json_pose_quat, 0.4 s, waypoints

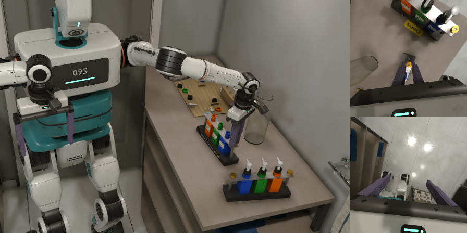R 332 -168 257, 0 0 -100, 0 -100 0, 128. L 404 503 110, 0 0 -100, 38 -92 0, 19. Base. Camera 1310 -381 1088, -67 45 -58, 49 87 10
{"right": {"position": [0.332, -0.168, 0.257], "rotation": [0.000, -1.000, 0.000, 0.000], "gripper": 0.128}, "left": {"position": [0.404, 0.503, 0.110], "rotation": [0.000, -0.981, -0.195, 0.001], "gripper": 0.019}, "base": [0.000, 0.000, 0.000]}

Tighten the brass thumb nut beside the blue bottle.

{"right": {"position": [0.333, -0.168, 0.257]}, "left": {"position": [0.403, 0.503, 0.109], "rotation": [0.000, -0.971, 0.241, 0.001], "gripper": 0.009}}
